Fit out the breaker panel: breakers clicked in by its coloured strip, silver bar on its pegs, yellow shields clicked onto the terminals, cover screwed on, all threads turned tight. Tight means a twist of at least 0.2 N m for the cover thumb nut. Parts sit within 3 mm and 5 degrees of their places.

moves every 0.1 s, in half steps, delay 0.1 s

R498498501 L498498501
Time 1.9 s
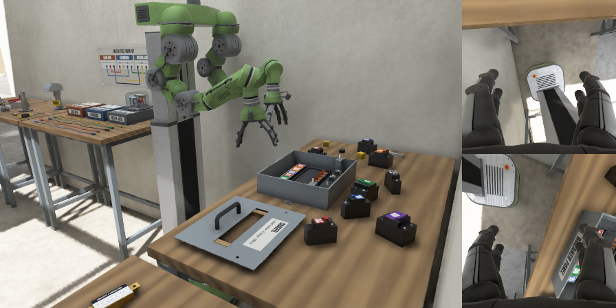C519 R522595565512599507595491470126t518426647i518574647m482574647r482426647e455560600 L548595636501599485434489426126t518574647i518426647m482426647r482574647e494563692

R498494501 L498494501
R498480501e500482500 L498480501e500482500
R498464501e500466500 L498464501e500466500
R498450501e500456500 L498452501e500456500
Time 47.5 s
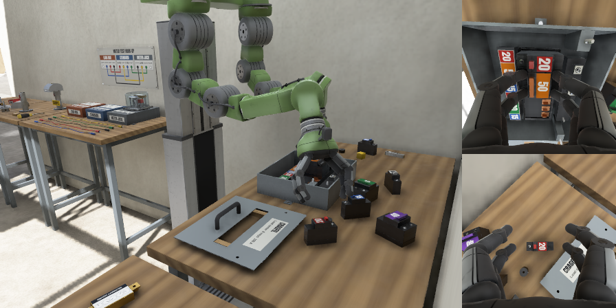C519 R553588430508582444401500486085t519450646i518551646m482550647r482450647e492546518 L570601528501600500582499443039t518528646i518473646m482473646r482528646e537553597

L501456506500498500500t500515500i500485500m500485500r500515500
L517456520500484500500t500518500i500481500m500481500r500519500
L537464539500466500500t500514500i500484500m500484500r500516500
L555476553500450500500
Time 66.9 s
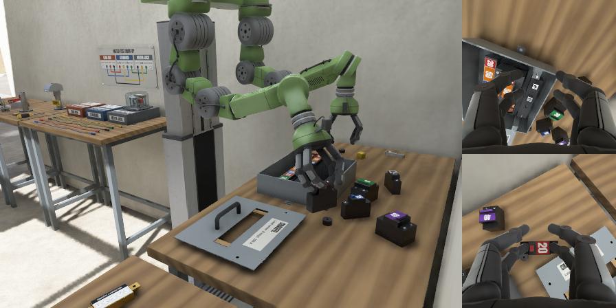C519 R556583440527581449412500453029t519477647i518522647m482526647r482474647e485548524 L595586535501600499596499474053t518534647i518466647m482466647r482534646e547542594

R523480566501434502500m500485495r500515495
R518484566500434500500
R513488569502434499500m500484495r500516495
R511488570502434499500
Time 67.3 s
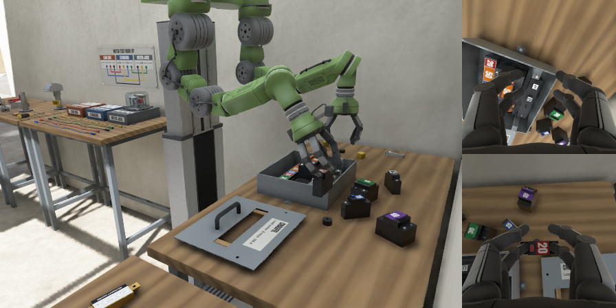C519 R561579455548581467444499417029t519477647i518522647m482525647r482475647e479548529 L595586535500600499596499474053t518534647i518466647m482466647r482534646e547542594

R508492572500434500500
R506492573501434502500m500483495r500517495
R504496574501434502500
R507496575503434501500m500482494r500518494
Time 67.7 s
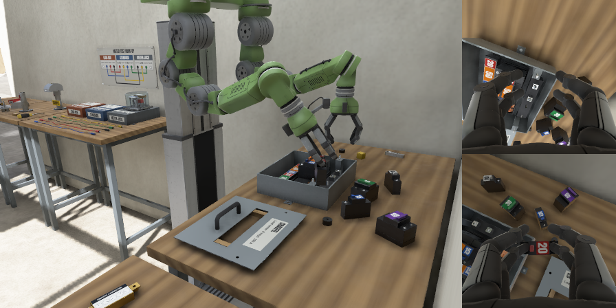C519 R563577471557582493490498401029t519477647i518522647m482525647r482475647e477547530 L595586535501600499596499474053t518534647i518466647m482466647r482534646e547542594

R505498579503434501500
R502498582503434501500m500481494r500519494
R502500590501434502500
R499502596501434502500m500480494r500520494
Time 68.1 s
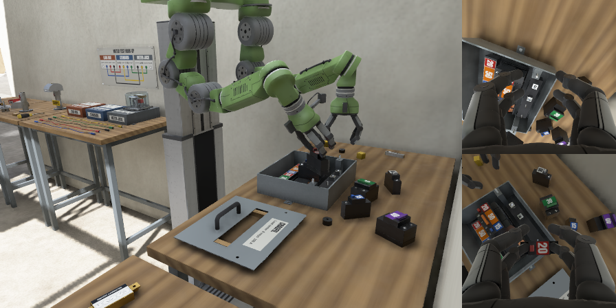C519 R564577489553582521538499408029t519477647i518522647m482525647r482475647e478545530 L595586535501600499596499474053t518534647i518466647m482466647r482534646e547542594

R491506603503436501500
R487512603503442501500r500521493
R487522584501454502500m500479493
R489536560501466502500
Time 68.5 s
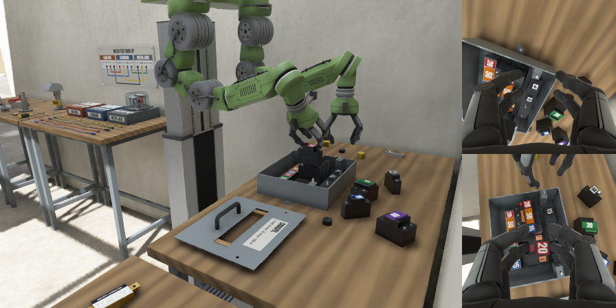C519 R562579510539582542575499433029t519477647i518522647m482525647r482475647e479543531 L595586535501600499596499474053t518534647i518466647m482466647r482534646e547542594

R494552534503482501500m500478493r500522493
R497558511
R498552501m500477493r500523493
R498536501500500500500r500523492
